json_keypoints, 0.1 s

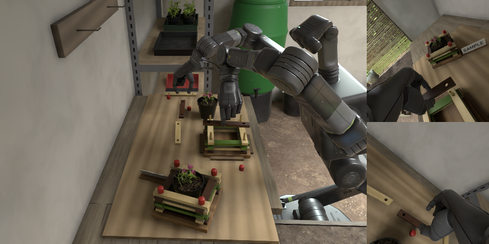R 614 -211 121, -1 0 -100, 100 -2 -1, 21, tips 15 22 124, 15 72 126, 6 43 74, -10 40 66, -21 39 60. L 463 103 159, 0 1 -100, -3 -100 -1, 7, tips 15 -32 124, 16 -63 125, 7 -45 63, -10 -43 56, -22 -42 51. Base. Camera 564 981 709, 4 -85 -53, -100 -3 -2
{"right": {"points": [614.7, -211.1, 241.1, 593.6, -210.6, 121.2, 634.2, -211.2, 120.9], "thumb": [15.2, 22.1, 124.2], "index": [14.7, 72.3, 125.6], "middle": [6.1, 43.1, 74.1], "ring": [-10.1, 40.1, 66.0], "little": [-21.2, 38.9, 59.7]}, "left": {"points": [463.2, 102.2, 279.0, 462.9, 89.2, 159.0, 463.6, 116.5, 159.1], "thumb": [15.1, -31.7, 124.2], "index": [16.3, -63.1, 125.0], "middle": [6.6, -44.7, 63.1], "ring": [-10.1, -43.3, 55.5], "little": [-22.0, -41.6, 50.5]}, "base": [0.0, 0.0, 0.000]}

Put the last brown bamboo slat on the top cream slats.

{"right": {"points": [620.5, -217.2, 200.4, 599.8, -216.9, 80.4, 640.7, -217.6, 80.4], "thumb": [14.9, 22.4, 124.2], "index": [14.6, 71.9, 125.6], "middle": [6.2, 43.2, 74.2], "ring": [-10.2, 40.4, 65.9], "little": [-20.9, 38.8, 59.7]}, "left": {"points": [455.4, 97.4, 284.0, 454.5, 87.8, 164.0, 455.0, 107.8, 164.0], "thumb": [18.1, -47.7, 119.2], "index": [18.1, -48.6, 120.1], "middle": [6.6, -44.2, 63.1], "ring": [-10.2, -43.6, 55.4], "little": [-21.5, -41.6, 50.5]}, "base": [0.0, -0.1, 0.000]}
